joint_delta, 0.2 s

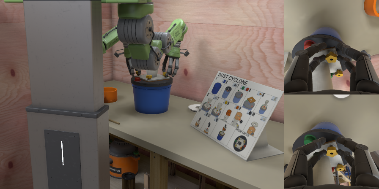R joints 7 40 54 12 70 -148 -155, 631 -223 211, -11 17 -98, -86 -52 0, 26, tips 19 -21 146, 18 20 146, -18 22 147, -18 -22 147. L joints -21 22 70 20 53 -127 -82, 602 -37 210, 11 -18 -98, 87 50 0, 25, tips 18 21 146, 18 -20 146, -18 -22 147, -18 22 147. Torso joints 686. Base. Camera -1178 -579 594, 93 26 -27, 27 -96 0

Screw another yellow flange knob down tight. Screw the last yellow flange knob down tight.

R514394634489470568696474t500523490i500469485m500467484r500533484 L520586409487565457272475t500479491i500530486m500533484r500468484 B500500500
